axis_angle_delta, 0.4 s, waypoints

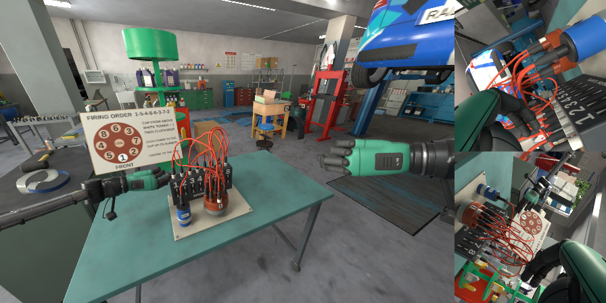R 484 -275 1185, 93 15 -33, -18 98 -5, 24, tips 15 27 124, 23 66 126, 6 67 125, -10 40 66, -21 39 60. L 655 264 1009, 94 -23 -23, 23 97 -5, 21, tips 15 -29 125, 24 -65 125, 6 -65 125, -10 -40 66, -21 -39 59. Base. Head 0 22. Camera 127 0 1383, 90 0 -44, 0 -100 0

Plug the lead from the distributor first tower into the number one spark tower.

right position: -0.1 0.0 0.0; gripper: 2.4; thumb: 0.0 0.0 0.0; ring: 0.0 0.0 -0.1; little: 0.0 0.0 0.0
left position: -8.6 -0.3 3.6; rotation: -0.38 -0.05 -0.92 9.3; gripper: 2.3; thumb: 0.0 0.0 0.0; index: -0.1 -0.1 0.0; middle: 0.0 -0.2 0.0; ring: 0.0 0.0 0.1; little: 0.0 0.0 0.0
base: 0.0 0.0 0.0
